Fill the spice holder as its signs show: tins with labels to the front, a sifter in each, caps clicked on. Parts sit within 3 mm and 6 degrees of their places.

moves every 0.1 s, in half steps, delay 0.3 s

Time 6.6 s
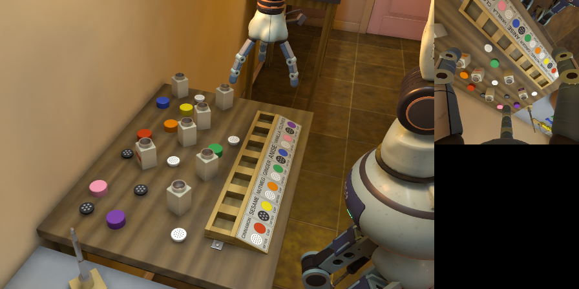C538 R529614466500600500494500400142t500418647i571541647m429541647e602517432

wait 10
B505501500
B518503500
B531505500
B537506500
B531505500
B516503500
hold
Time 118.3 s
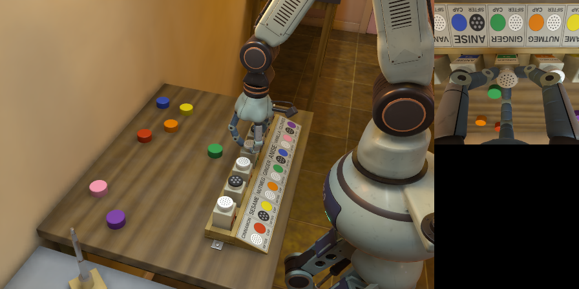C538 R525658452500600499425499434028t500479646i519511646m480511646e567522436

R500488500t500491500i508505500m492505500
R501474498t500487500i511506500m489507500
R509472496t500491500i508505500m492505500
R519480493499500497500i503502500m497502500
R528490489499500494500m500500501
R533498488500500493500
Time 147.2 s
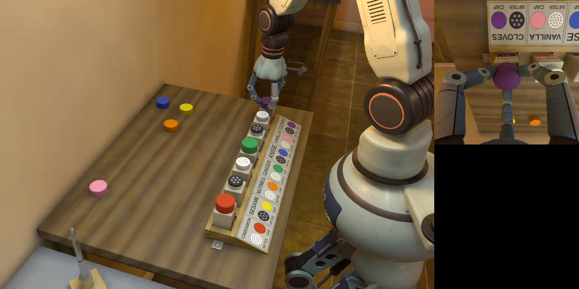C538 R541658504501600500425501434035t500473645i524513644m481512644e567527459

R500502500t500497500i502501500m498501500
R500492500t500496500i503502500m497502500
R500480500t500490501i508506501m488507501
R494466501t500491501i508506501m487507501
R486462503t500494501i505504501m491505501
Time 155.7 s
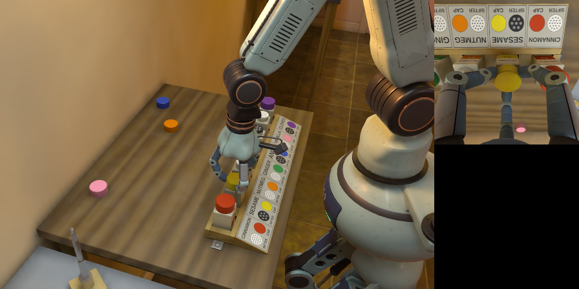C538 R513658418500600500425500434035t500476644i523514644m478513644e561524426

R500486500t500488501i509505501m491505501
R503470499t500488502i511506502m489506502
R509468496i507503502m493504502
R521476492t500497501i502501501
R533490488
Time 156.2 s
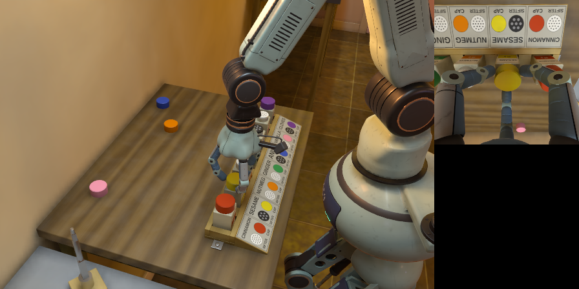C538 R513657418500600500424500434047t500469645i527517645m473516645e563523426

R540498485500502500500
R532506487
R519512493
R509520496
R503524499
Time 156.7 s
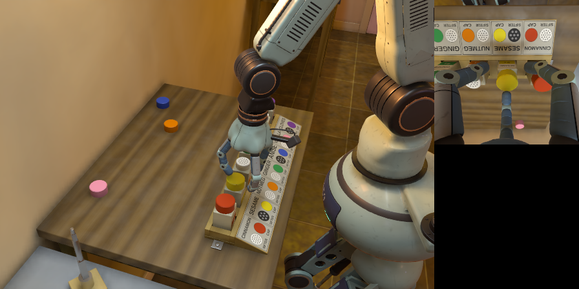C538 R521652415500600500424500435062t500461646i534520646m466520646e572520426

R503530499
R504534500m500501503
R506532499m499502505
Rm499503507
Rm498503508
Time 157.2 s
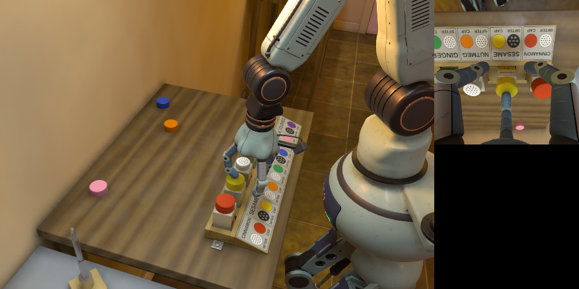C538 R521655414497600500424498435061t500461646i534520646m467518642e571520426

R507528500m498504508
R507526500m497505509
R507510500
R506490499m496505509
R494486499m496505506
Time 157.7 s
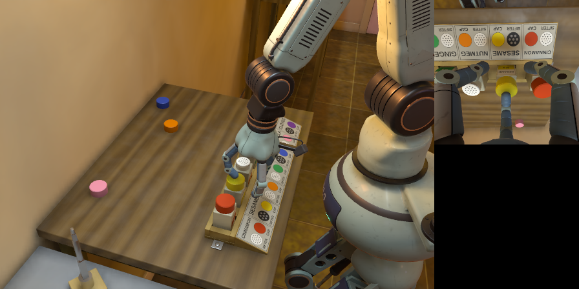C538 R521655414495600501424496435061t500461646i534520646m467518642e571520426

R477486502
R451488507m499502500
R426490513m502498497
R408496516m502497496
R398504517500504500500m502497496
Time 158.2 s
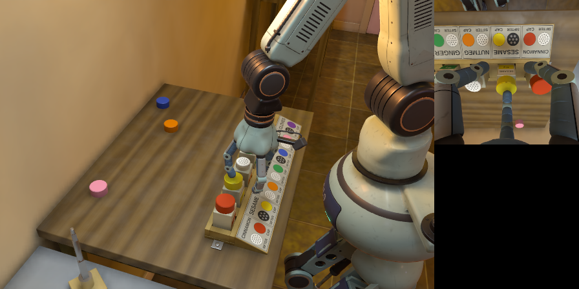C538 R519651415499600500424499435065t500461646i534520646m463523652e571520426

R395510517500510500500
R395514517502512501500
R395518517501514503500
R395522517501516503500
R395524517501518503500
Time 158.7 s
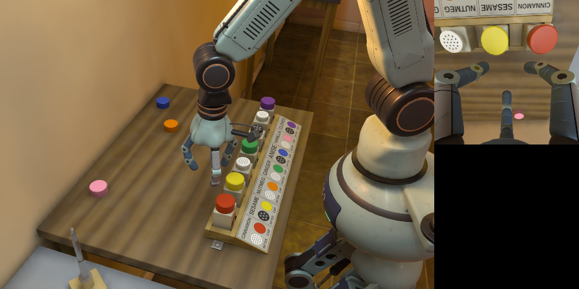C538 R493651419501600499421500439062t500461646i534520646m467520647e552529426

R395526517501518503500
R396528516501518503500
R401530516501518503500
R401534516501518503500
R401534516499518502500
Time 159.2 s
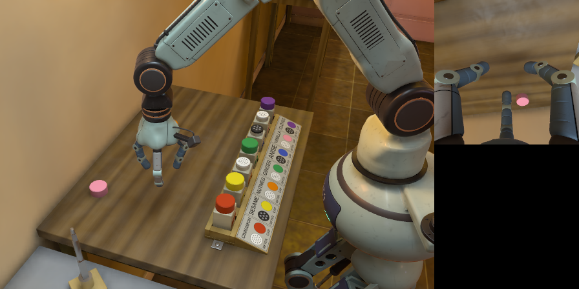C538 R467657423500600500413500450062t500461646i534520646m466520647e536540427

R403532515499518502500
R413528515501514503500
R435520509501510503500
R459510505501506503500
R480502502
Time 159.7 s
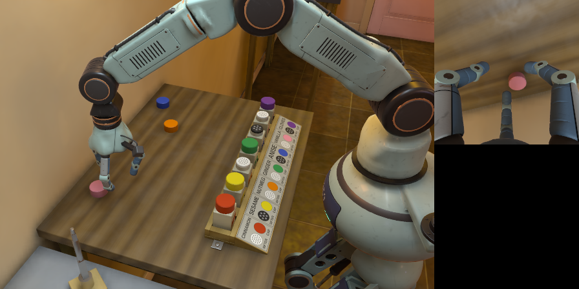C538 R438666428500600499406500467062t500461646i534520646m466520647e515567429

hold
R500500500500500500500
hold
hold
R500514500t500504500i496497500m504497500
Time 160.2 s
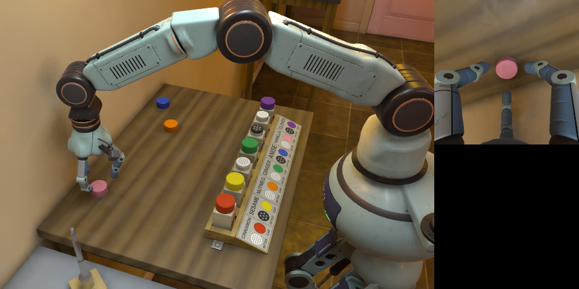C538 R431668429499600500405499470062t500461646i534520646m466520647e512574429

R500528500t500505500
R500532500500502500500t500505500i496497500m504497500
R500528500t500505500i496498500m504498500
R502522501t500505500i496498500m504498500
R502516501t500505500i496498500m504498500
R500508500t500505500i496498500m504498500
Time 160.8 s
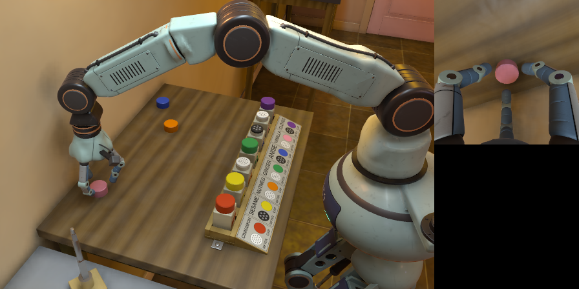C538 R430672430499600500404499471053t500466646i530517646m470517647e511576429

Rt500505500i496498500m504498500
Rt500505500i496498500m504498500
Rt500502499i497498499m504498499
Rt500508497i488493495m512493495
Rt500515493i480488490m520489490
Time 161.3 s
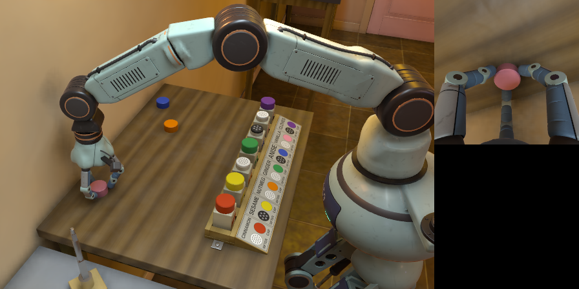C538 R431676430499600500404499471039t500474647i525514647m475514647e511578429

Rt500517493i478488489m522488489
Rm521488490
R502500501t500519491i476486487m523487487
R509492505500498500500t500520491i475485486m525486486
R521484511
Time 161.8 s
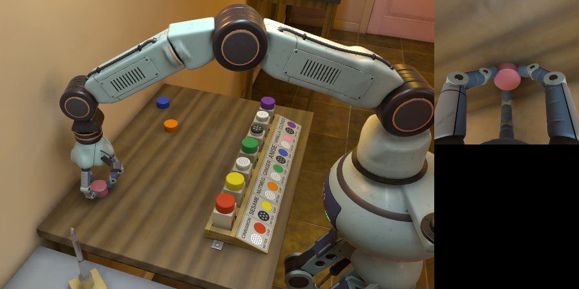C538 R431676430499600500404499471036t500475646i523514646m477513646e511578429

R548480525500496500500i474484485m526485486
R572478540500494500500
R585476548500492500500
R593478551500490500500
R595480552501490498500
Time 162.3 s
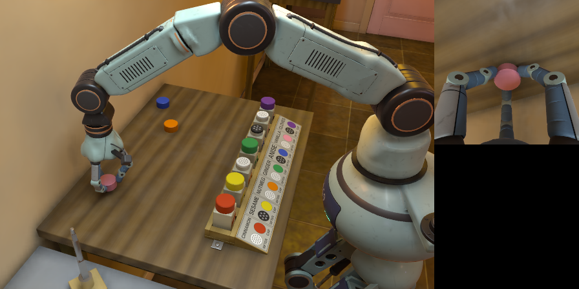C538 R440672435499600500405499468036t500475646i523513646m478513646e516566432

R596480550501488498500
R596480550499488497500
R597478553499488497500
R597478553501488498500
R595478552501486498500
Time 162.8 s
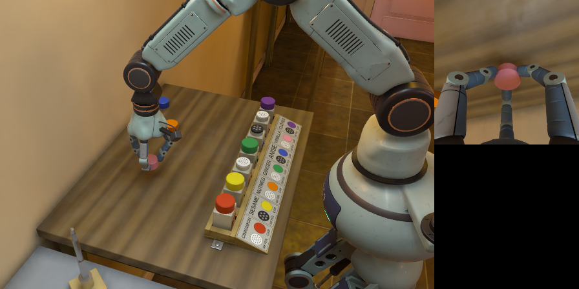C538 R466666449498600500409498459036t500475646i523513646m478513646e531546438

R593478551501488498500
R595476552501488498500m525486486
R595474552499488497500
R593474551499488497500
R593474551501488498500
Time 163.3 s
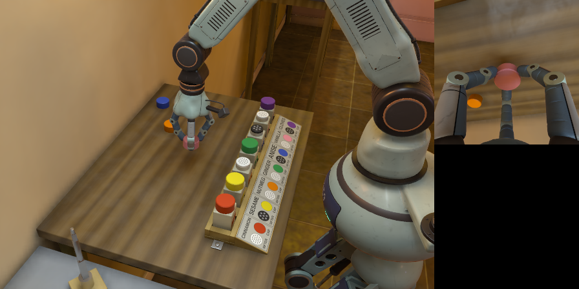C538 R492660463498600500415499448036t500475646i523513646m478513646e547533443

R593474551501488498500
R595472552501488498500
R591472551501488498500
R585472548501492498500
R577476543499494497500
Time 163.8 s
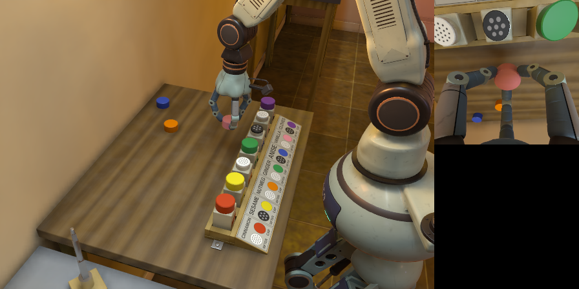C538 R518653477498600500421499439036t500475646i523513646m478513646e564524444

R560486532
R536494522501498498500
R517498511
hold
R499500502501500498500
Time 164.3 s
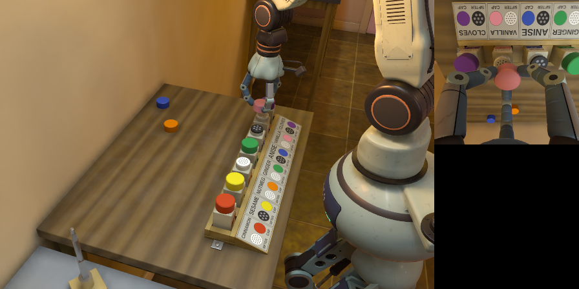C538 R535648486499600499424499435036t500475646i523513646m478513646e573521443

hold
hold
R500514500499500497500
R499526502
R498532503499498497500
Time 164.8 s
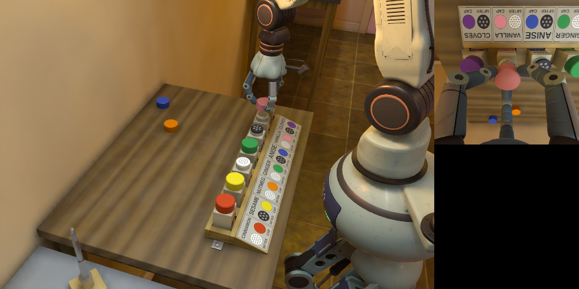C538 R536648487500600500425500434036t500475646i523513646m478513646e574520443

R499530502
R500528500
R501526498
R500526500
R500526500
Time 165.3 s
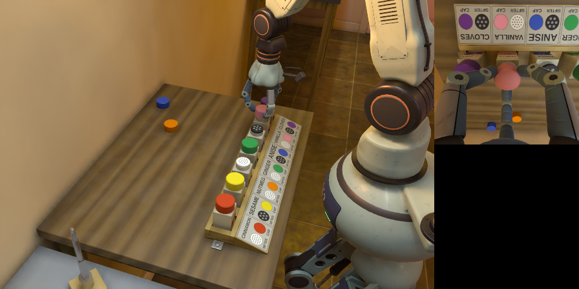C538 R536656487502600500425501434036t500475646i523513646m478513646e569523448

R500528500t500521490i473485485m526485485
R500530500t500522489i472484484m527484484
R500528500t500524488i470483483m529483483
Ri469482483
Rm529483483
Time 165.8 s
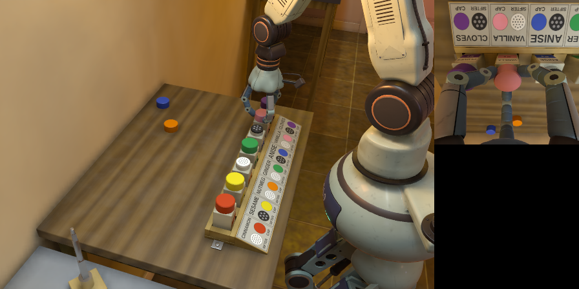C538 R536659487501600500425501434035t500476645i524513645m478513644e567524450

hold
Rt500519491i474485487m524486487
R500516500t500508498i489494497m510494497
R500506500t500499500i500500501m500500501
R500504500t500497500i502501500m498501500
R500504500t500496500i503502500m497502500
R500492500t500488501i509505501m491505501
R500478500t500488502i511506502m488506502
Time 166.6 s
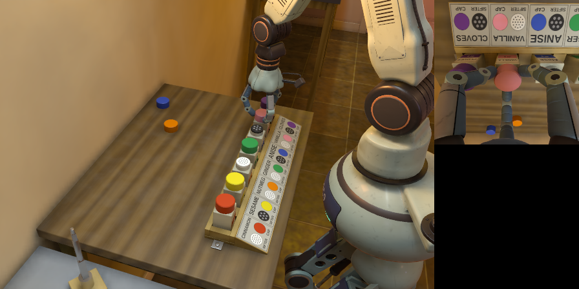C538 R536658487501600500425501434038t500474645i525514645m477514645e567524450

R496464502t500492501i506504501m492504501
R490458505m497502501
R474468515500504500500
R456488525500508500500
R436506538500514500500
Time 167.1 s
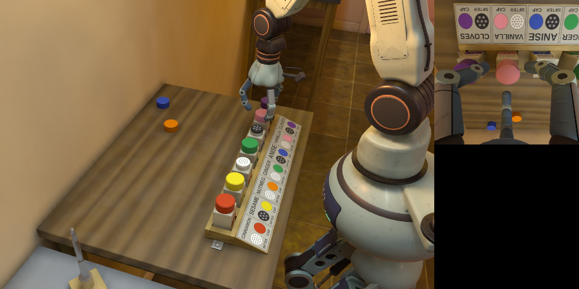C538 R535653488501600500425501434062t500461646i534520646m466519646e569523447

R421516548502518501500
R412520551502524501500
R409522552501530503500
R412522551501532503500
R414520552502534501500
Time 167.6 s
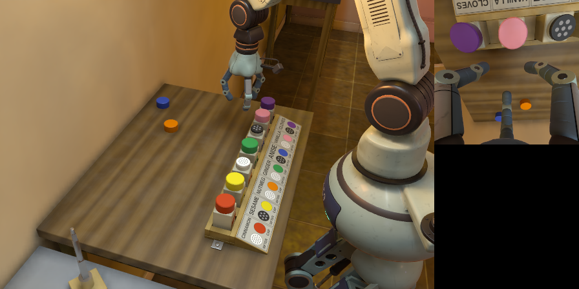C538 R520652497501600500418501443062t500461646i534520646m466520647e563526452

R412520551502534501500
R409522552501534503500
R411524553501532503500
R412526554501532503500
R411528553501532503500
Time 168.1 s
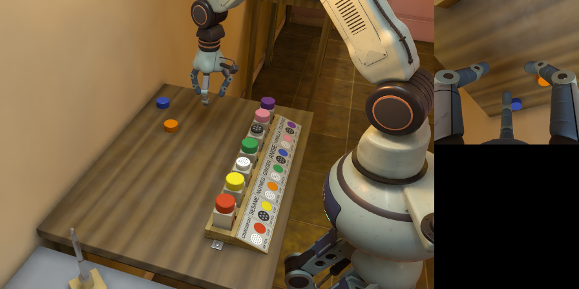C538 R496657511501600500404501471062t500461646i534520646m466520647e547540464

R413528550501532503500
R419528547503528502500
R425526545503524502500
R444518534501516503500
R466510521501510503500
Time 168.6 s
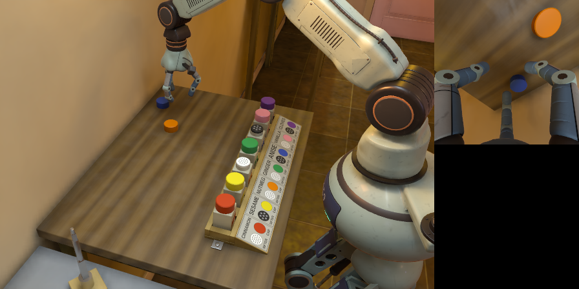C538 R472664525500600499400500500062t500461646i534520646m466520647e533561475

R484502511
hold
hold
R500514500t500504500i496498500m504497500
R500526500
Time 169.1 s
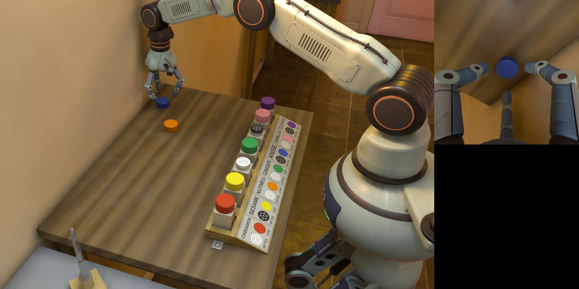C538 R461668531499600500401499511062t500461646i534520646m466520647e527578480

R500532500t500504500i496497500m504497500
R500528500t500504500i496497500m504497500
R500522500t500504500i496498500m504498500
R500516500t500504500i496498500m504498500
Rt500504500i496498500m504498500
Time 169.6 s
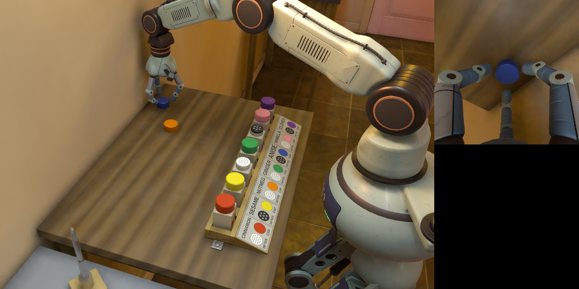C538 R461674531499600500401499511051t500466646i530517646m471516647e526581480

Rt500504500i496498500m504498500
R500500500t500504500i496498500m504498500
Rt500504500i496498500m504498500
Rt500503499i496497498m505497498
Rt500509497i488492495m513492494
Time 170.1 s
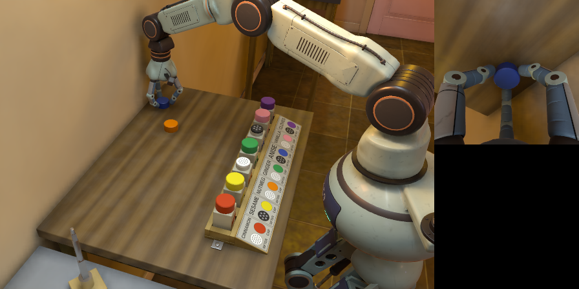C538 R461676531499600500401499511040t500472646i525515647m476514647e526582481

Rt500515493i480488490m521488489
Rt500517493i479488490m521488489
R500498500t500519492i476487488m524486487
R506492494t500521490i474486485m526484484
R517484484500496500500m527484484
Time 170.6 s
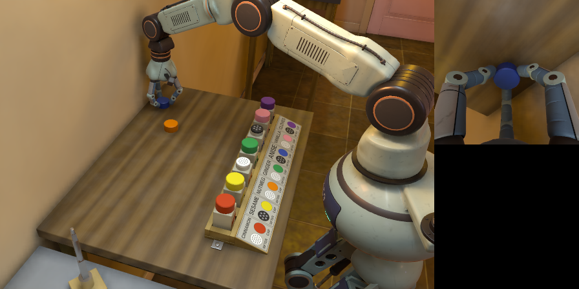C538 R461676531499600500401499511036t500474646i523513646m478513646e526582481

R538476465500488500500
R558472449500484500500i474485485
R572472436500478500500t500521490i473485484m528483483
R578474431498474499500t500522490i473484484
R579474429498472499500
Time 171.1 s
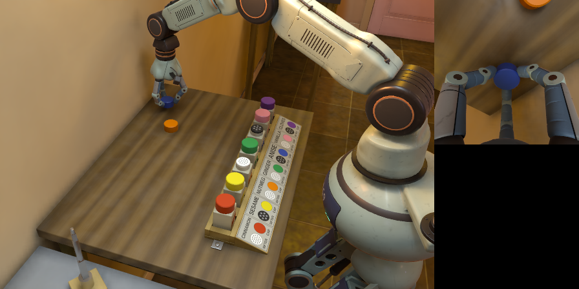C538 R467672526499600501400499506035t500474646i522513646m478513646e528574478

R576472430499470497500
R579472429499470497500
R579472429498470499500
R579470429498470499500
R578470431499470497500
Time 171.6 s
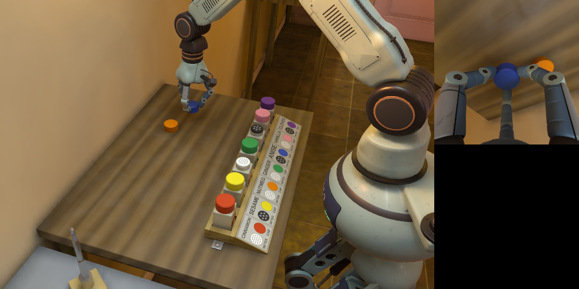C538 R489664506499600501402499478035t500474646i522513646m478513646e542544464

R577468432499470497500
R575466431499470497500
R576466430499470497500
R577466432498472499500
R571468438498478499500
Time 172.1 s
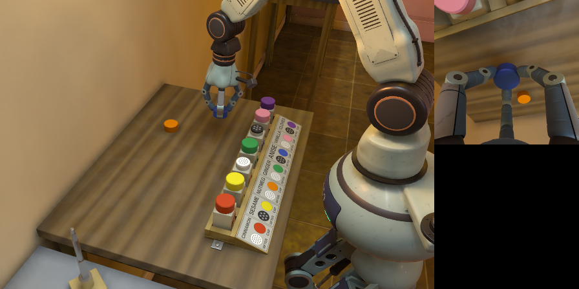C538 R508656489498600501411499454035t500474646i522513646m478513646e554531453

R564472443498482496500
R545484457498486496500
R527494475498492499500
R514498490
Rt500521490i474485485m527483483
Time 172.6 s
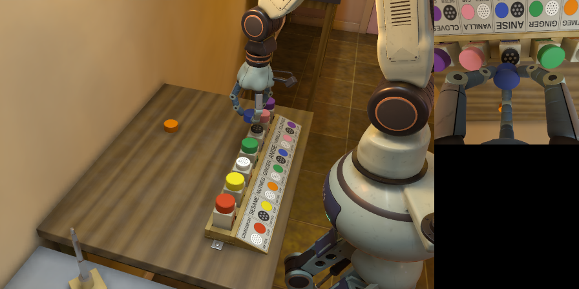C538 R528648471499600500424500435035t500474646i522513646m478513646e575519438

R500500500499500497500
hold
hold
R501514498502500504500
R503526499504500505500t500522490i473484484m528482483
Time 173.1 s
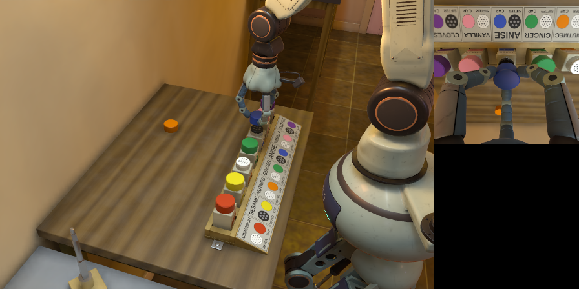C538 R530648470500600500425500434035t500474646i522513646m478513646e576519437

R502532501
R500530500502500501500
R500528500
R500526500
R500526500
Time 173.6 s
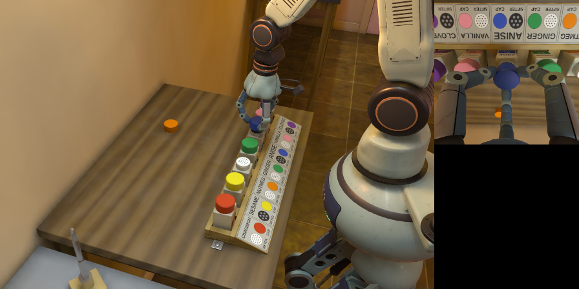C538 R530653470498600502425500434035t500474646i522513646m478513646e574520438

R500526500
R500528500m529484483
R500530500t500523489i473484484m529483482
Ri471483483m530483481
Rt500523489m531482481
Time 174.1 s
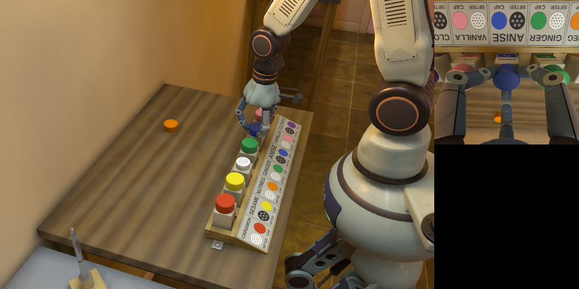C538 R530658470497600503425500434035t500474645i522513645m478513645e569522441

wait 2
R500516500t500516494i480488491m521488490
R500506500t500504499i495497499m506497499
R500506500t500499500i501500500m499500500
R500504500t500497500i502501500m498501500
R500492500t500493500i505503500m494503500
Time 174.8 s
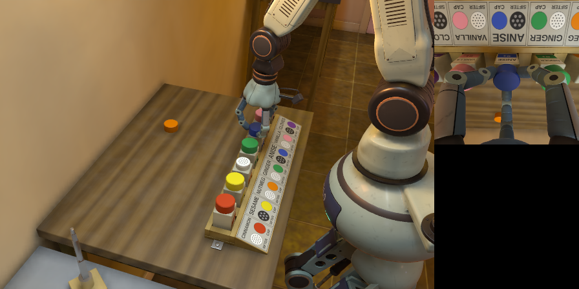C538 R530658470498600503425500434036t500474645i522513644m478513645e569522441

R498478499t500488501i510505501m490506501
R494464501i510505502
R487460506t500495501i506503501m495503501
R469476516i502501501
R448498527t500500501
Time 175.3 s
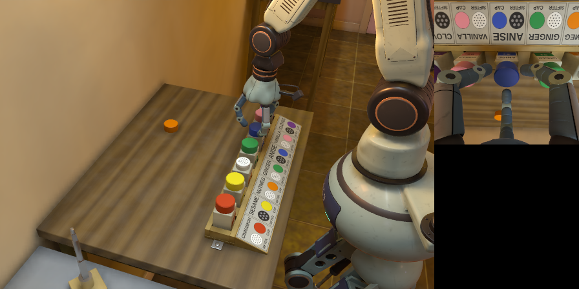C538 R530654470498600502425500434058t500462646i531518646m468519646e572520439

R426514536
R410522543
R404524544498500499500
R403524546
R405524547
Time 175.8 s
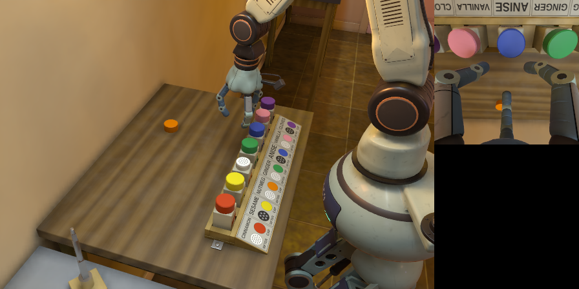C538 R517652476498600502425500434062t500461647i534520646m466520646e567523442

R405526547
R406530545
R407534544500500500500
R414536541
R423536537499500502500
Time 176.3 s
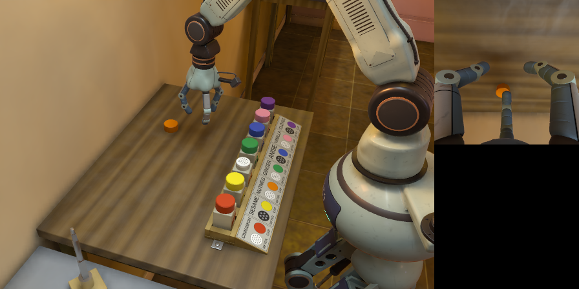C538 R491659489499600501425500434062t500461647i533520647m466520646e547535453

R444526526
R466516517
R484506507
R496502502
hold
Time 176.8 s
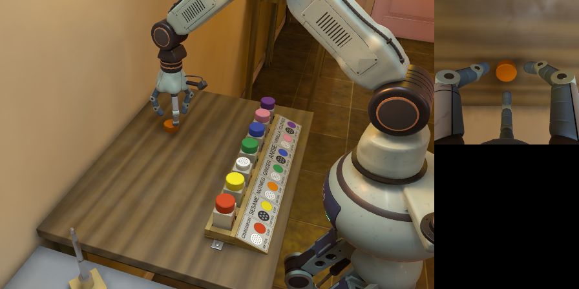C538 R471667498500600500425500434062t500461647i533520647m466520646e532552462

hold
R500514500t500505500i496497500m504498500
R500526500
R500530500t500505500i496498500m504497500
R500530500t500505500i496498500m504497500
